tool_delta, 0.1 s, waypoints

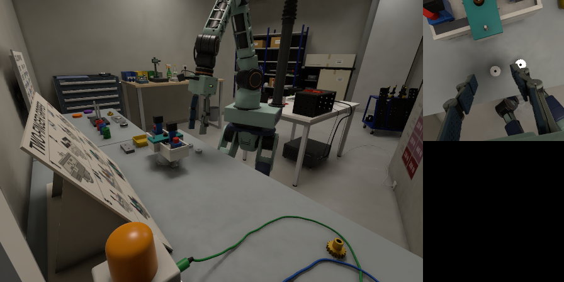R -50 235 707, -13 99 -10, -62 0 79, 64. Base. Camera 349, 0 38 92, 100 -1 0

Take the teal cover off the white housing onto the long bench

R560507476500521500500 B500500500
